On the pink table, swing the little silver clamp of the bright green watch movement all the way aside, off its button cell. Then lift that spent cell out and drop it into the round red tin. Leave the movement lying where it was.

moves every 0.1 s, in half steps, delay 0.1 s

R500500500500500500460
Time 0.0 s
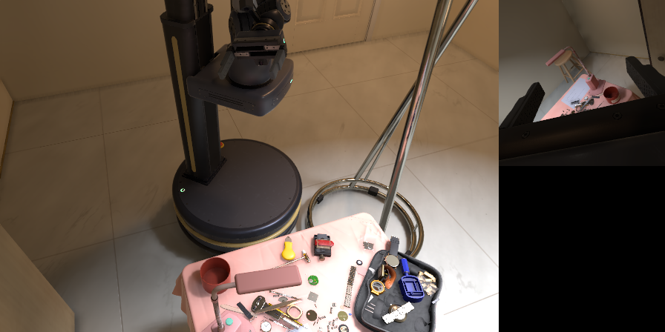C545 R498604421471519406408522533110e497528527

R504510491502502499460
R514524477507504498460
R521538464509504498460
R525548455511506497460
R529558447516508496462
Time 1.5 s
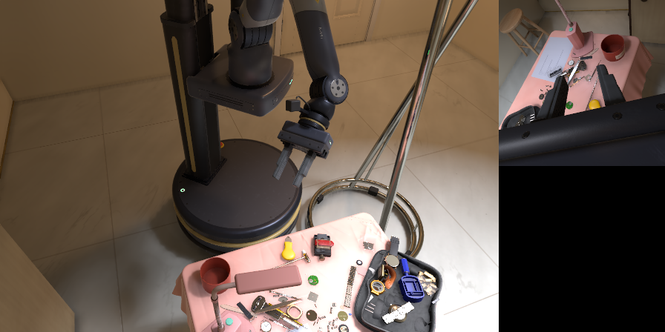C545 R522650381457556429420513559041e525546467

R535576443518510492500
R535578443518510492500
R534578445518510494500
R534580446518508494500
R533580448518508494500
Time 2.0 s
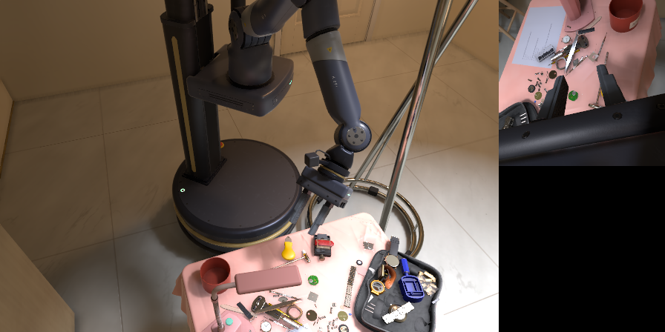C545 R531671365455570444427507568041e533565450

R528576453516508494500
R522566462514508495500
R512550474509506496500
R508540485507504496500
R503524495
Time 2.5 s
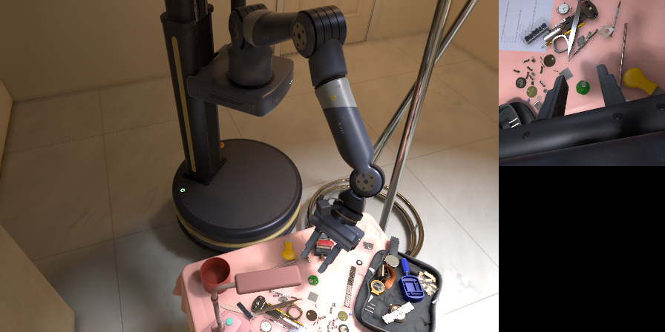C545 R537690355454578457432500573041e537587438

R500508498
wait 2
R500498502500500500500
hold
R500502502500500500485
R500512500499500498500
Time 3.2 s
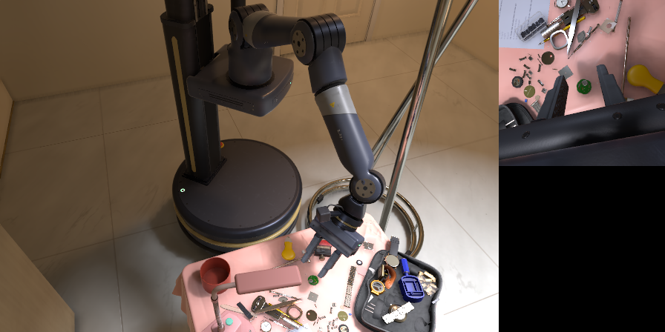C545 R538692354455579458432500574040e537591437

R499522498495500497500
R499524498495500497500
R500526498495500495500
R500526498495500495500
R499526498495500495500
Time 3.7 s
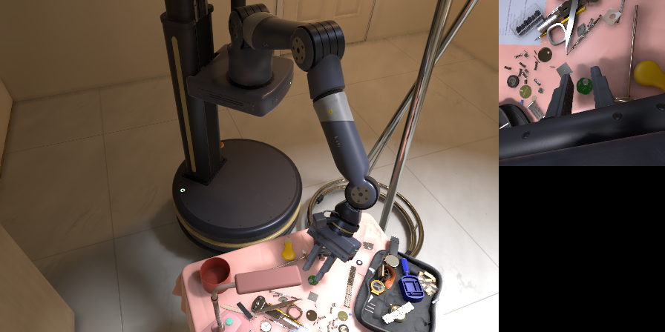C545 R538699353458579456432505574026e537594436

R500520498497500497500
R500516498
R500510498
R500506498
R500504500
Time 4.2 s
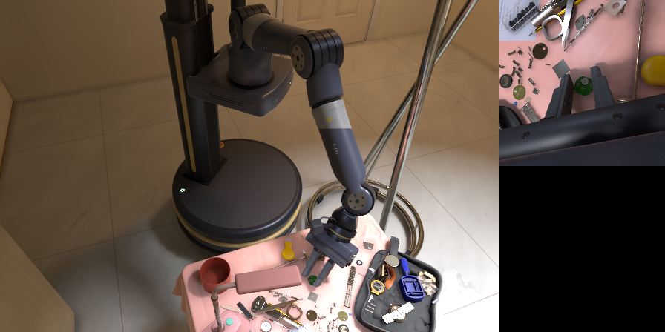C545 R538703352459579454433507573026e537598435

R500504500
hold
hold
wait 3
R499496504
hold
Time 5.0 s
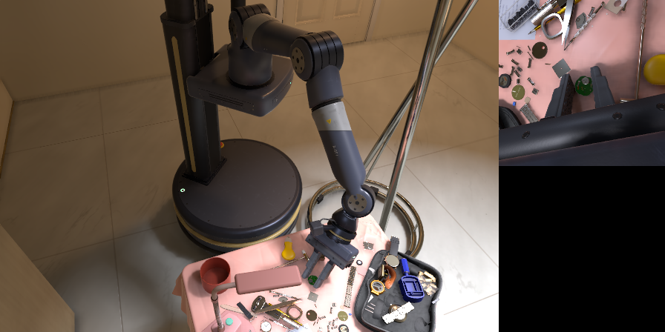C545 R538704352459579454433507573026e537599435

hold
R498500501
R498502500
R500502500
hold
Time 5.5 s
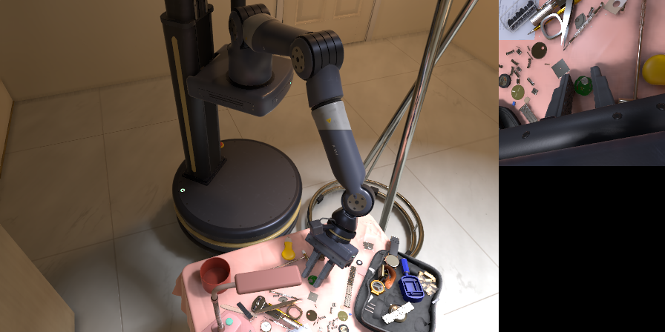C545 R538704352459579454433508573026e537599435

R500502502
hold
hold
R500502502500500500490
hold
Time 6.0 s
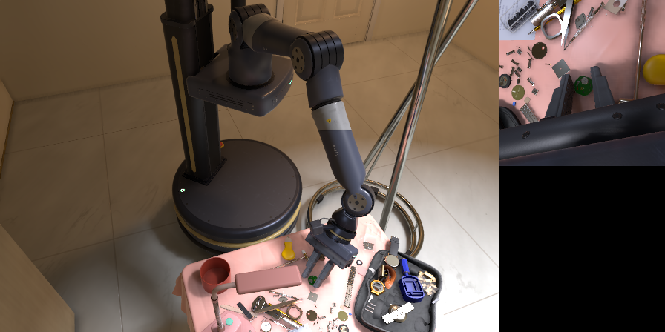C545 R538704352459579454433508573026e537599435

hold
hold
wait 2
R500500500
R500496500500498500525
R500494500500494500500
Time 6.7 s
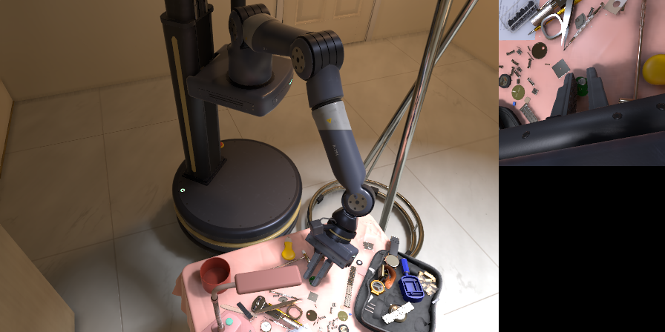C545 R538704352459578454433508573016e537599435

R500492500502488500500
R500492500502482500500
R500492500502480500500
R500492500504476501500
R502492500504472501500
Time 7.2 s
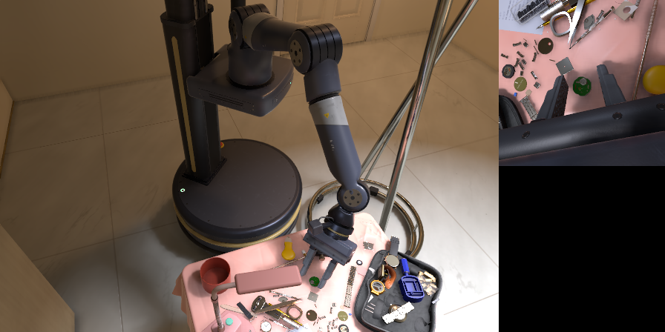C545 R538703352465579450422506563041e536595435

R502490500504470501500
R502490500504470501500
R502490500504472501500
R501490502504472501500
R500492502504470501500
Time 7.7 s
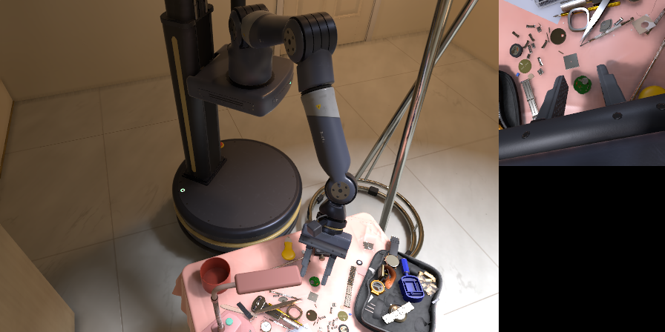C545 R539701352478580445408502540041e532589436

R500492502504470501500
R501492502502476500500
R501492502502480500500
R500494502502484500500
R500498502502488500500
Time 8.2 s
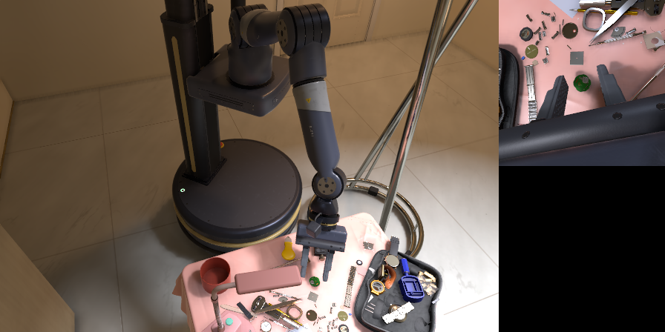C545 R539699352490582443402500517041e528585436

hold
R500498502500498500500
hold
hold
R499502498499500496475
R499508496498500491500
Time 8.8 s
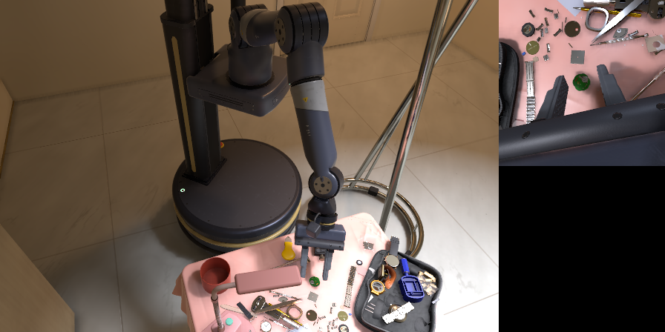C545 R539699352493582443401500513041e527584436

R497512495498500491500
R497510495498500491500
R499510496500500492500
R499510494500500492500
R499510498499500494500
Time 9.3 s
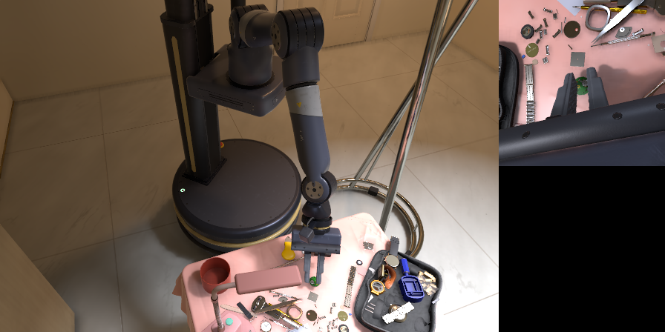C545 R539701351498582442401507513016e525587434

R498510501
R500510502
R500508500
hold
R500504502
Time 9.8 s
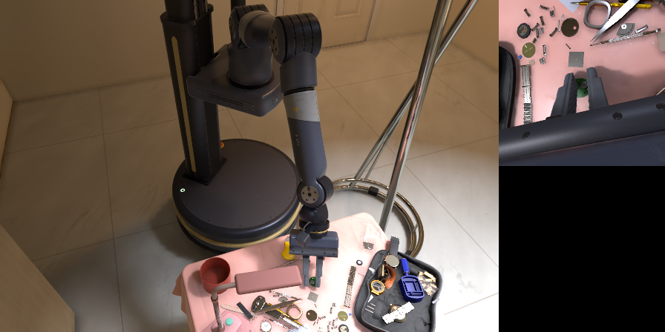C545 R539704350501582442401511513016e524589433

hold
hold
R500504502500500500493
hold
hold
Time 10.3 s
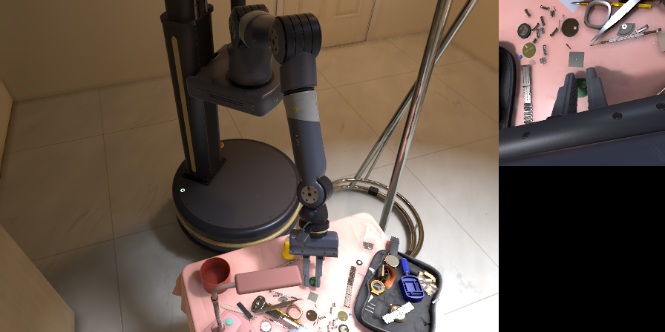C545 R539704350501581442401511513013e524589433

hold
hold
hold
hold
hold
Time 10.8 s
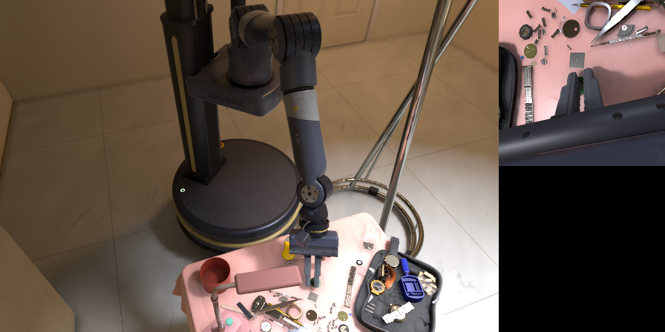C545 R539704350502581441401511513008e524588433

hold
hold
R499504504
R499500504502500500532
R499498504503496503500
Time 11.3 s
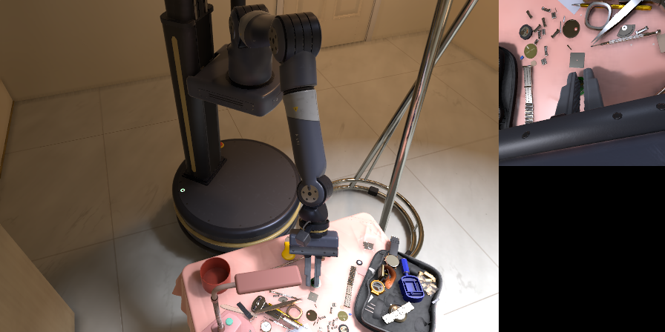C545 R539703350502581442401511513008e524588433

R501494502507492506500
R503488503509486506500
R505484503511480507500
R505482503512480509500
R507482504512480509500
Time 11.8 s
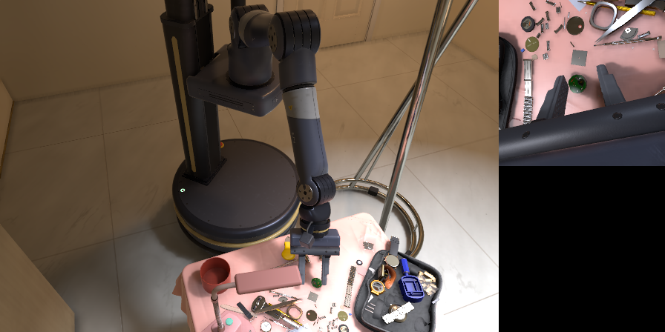C545 R539702350503585447400506504040e523587434

R505486503509484506500
R503490503505490503500
hold
hold
hold
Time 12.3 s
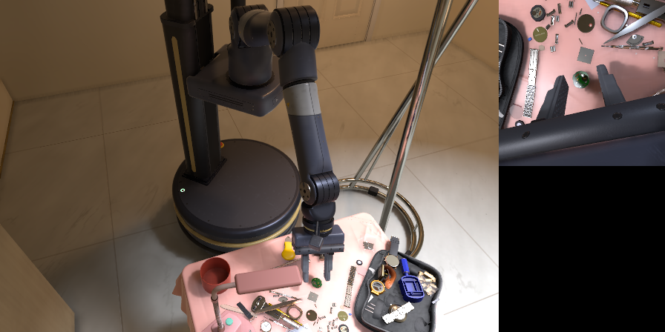C545 R540699351504588453400500492040e523585434

R502506499500506500494
R503512497500512502500
R504514499498514501500
R504514499498512500500
R502514500500508500500
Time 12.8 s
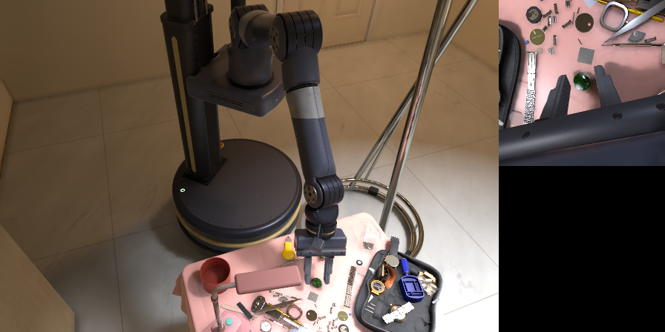C545 R541701350500588453400500499034e525588434

R500512500
R500508502
R500508502
hold
hold
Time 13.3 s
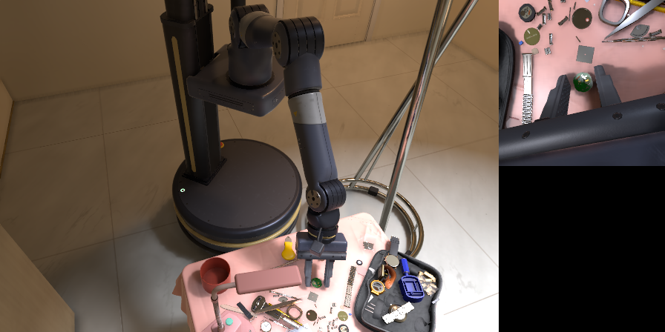C545 R541705350499588453400500502034e526591433

hold
R500498502500500500497
R500498502500500500496
hold
R500498500500500500497
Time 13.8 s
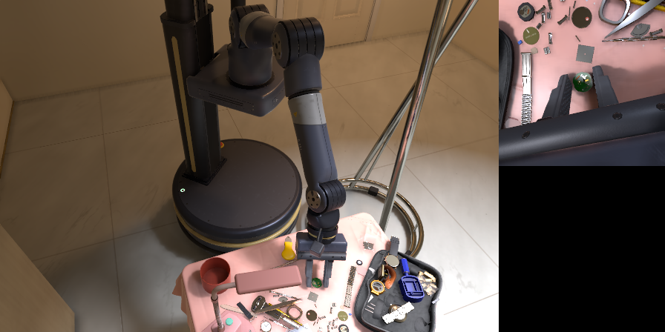C545 R541705350499588453400500502030e526591433

hold
R500498502500500500497
hold
hold
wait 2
R500494500
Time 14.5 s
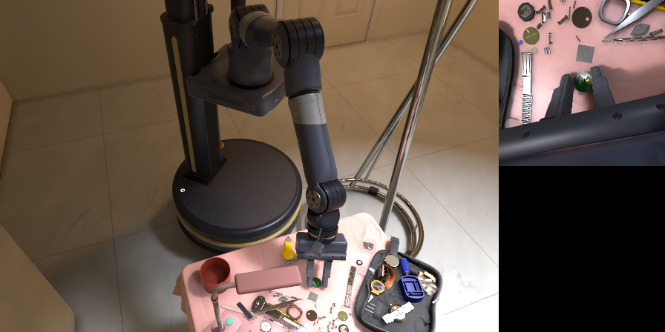C545 R541705350499588453400500502026e526591433

R500492502
R499490504500498500500
R498492508500496500500
R495494511500494500500
R494496515500492500500
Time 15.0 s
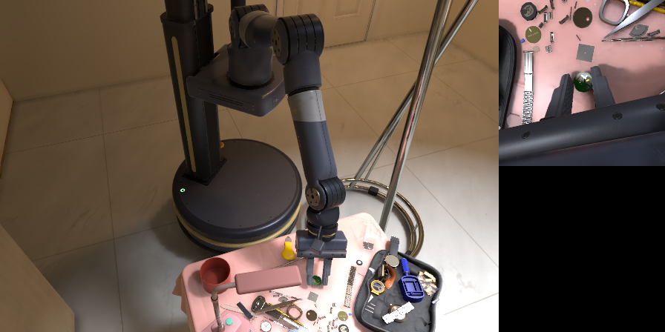C545 R541703351499588453400500500026e525589433

R496496517500490500500
R496498517500490498500
R495502513500492498500
R496502507
R499500504500498500500
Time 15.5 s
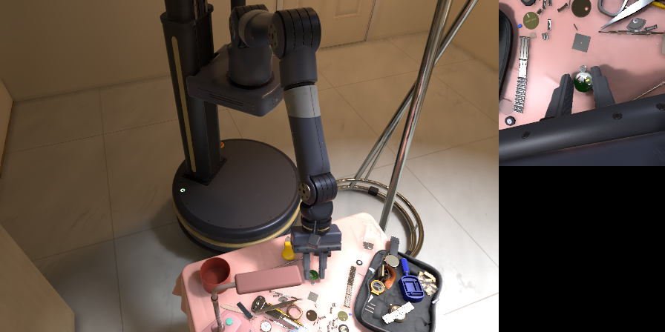C545 R540703354504589454400500493026e524586434

R501498502
hold
hold
hold
hold
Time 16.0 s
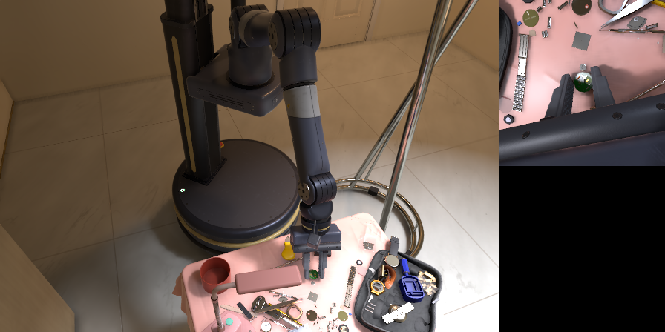C545 R540703355504589454400500492026e524586434

hold
hold
hold
hold
hold
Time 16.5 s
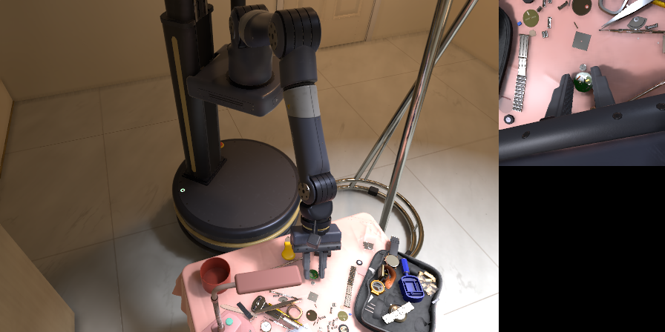C545 R540703355504589454400500492026e524586434

hold
hold
hold
hold
hold
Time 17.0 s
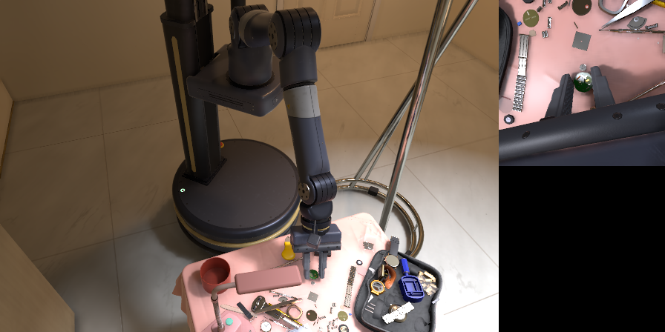C545 R540703355504589454400500492026e524586434

hold
hold
hold
hold
R500502502498500500494
R500504502
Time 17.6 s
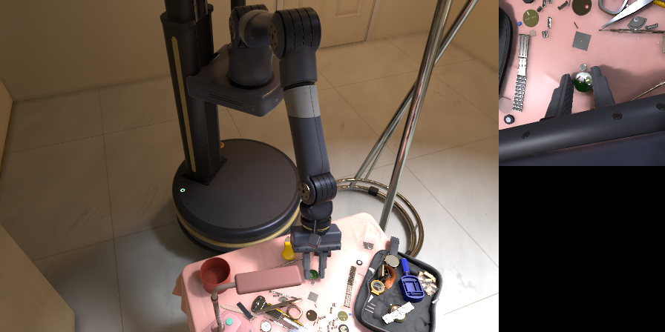C545 R540703355504589454400500492026e524586434

R500506502
hold
hold
R500500502500500500510
R500500502500500500507
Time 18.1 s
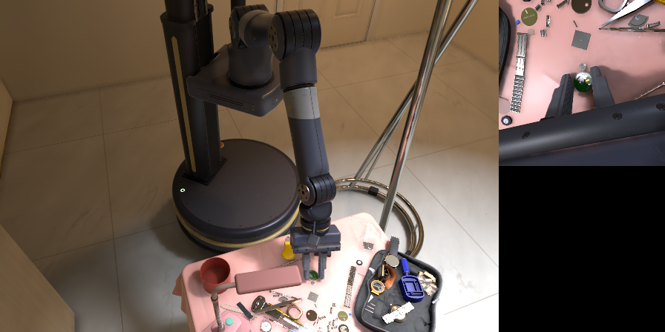C545 R540705355504588453400500492025e524587434

hold
hold
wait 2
R500492502
R498486500
R498482493
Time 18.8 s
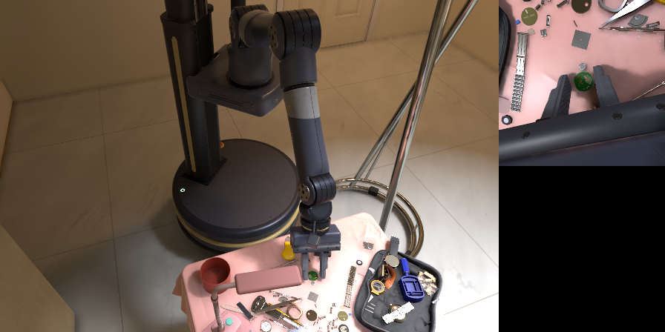C545 R540704355504588453400500492032e524587434

R497484487500500500486
R498490481
R497498479
R496502484
R498502491
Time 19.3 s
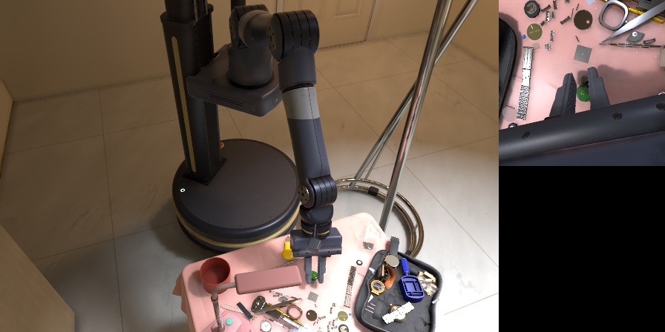C545 R539702350504588453400500492018e523587433

R499502498
hold
hold
hold
R502504500
R502510500
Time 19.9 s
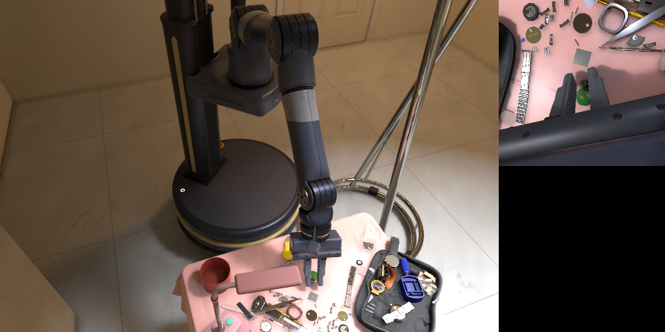C545 R539702350504588453400500492018e522588433

R502512500
R500506500
hold
R500500502
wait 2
R500498502500500500497
hold
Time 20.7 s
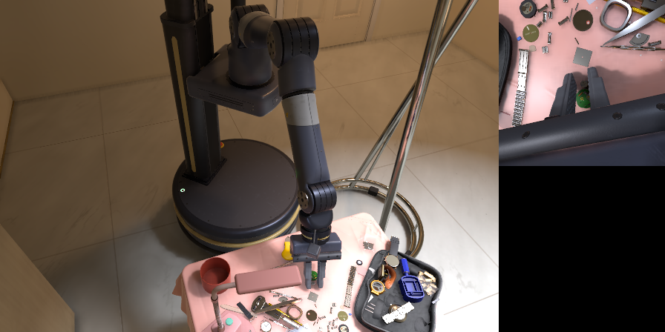C545 R540705349504588453400500492018e523590432

hold
R500498500500500500497
hold
R500498502500500500497
hold
